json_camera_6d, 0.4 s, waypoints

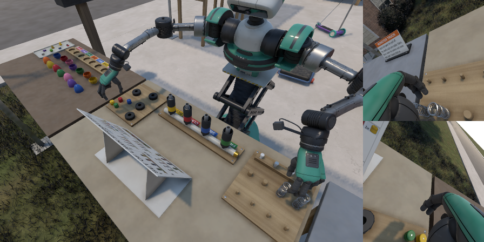R -359 -142 955, 2 67 74, -82 44 -37, 68, tips 15 6 124, 24 88 126, 6 89 125, -10 40 66, -21 39 60. L 362 201 600, 3 67 74, 21 -73 65, 43, tips 15 -18 125, 23 -76 126, 6 -75 125, -10 -40 66, -21 -39 60. Base. Camera 699, -3 -68 -73
{"right": {"position": [-0.359, -0.142, 0.955], "rotation": [0.571, 0.601, -0.559, -0.820, 0.438, -0.368], "gripper": 0.068, "thumb": [0.015, 0.006, 0.124], "index": [0.024, 0.088, 0.126], "middle": [0.006, 0.089, 0.125], "ring": [-0.010, 0.040, 0.066], "little": [-0.021, 0.039, 0.060]}, "left": {"position": [0.362, 0.201, 0.600], "rotation": [-0.977, -0.135, 0.168, 0.213, -0.726, 0.654], "gripper": 0.043, "thumb": [0.015, -0.018, 0.125], "index": [0.023, -0.076, 0.126], "middle": [0.006, -0.075, 0.125], "ring": [-0.010, -0.040, 0.066], "little": [-0.021, -0.039, 0.060]}, "base": [0.000, 0.000, 0.000]}

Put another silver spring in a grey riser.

{"right": {"position": [-0.359, -0.141, 0.955], "rotation": [0.572, 0.601, -0.559, -0.820, 0.438, -0.368], "gripper": 0.068, "thumb": [0.015, 0.006, 0.124], "index": [0.024, 0.089, 0.126], "middle": [0.006, 0.089, 0.125], "ring": [-0.010, 0.041, 0.066], "little": [-0.021, 0.039, 0.059]}, "left": {"position": [0.362, 0.216, 0.618], "rotation": [-0.976, -0.135, 0.168, 0.214, -0.725, 0.654], "gripper": 0.031, "thumb": [0.015, -0.024, 0.125], "index": [0.023, -0.069, 0.126], "middle": [0.006, -0.069, 0.125], "ring": [-0.010, -0.040, 0.066], "little": [-0.021, -0.039, 0.060]}, "base": [0.000, 0.000, 0.000]}
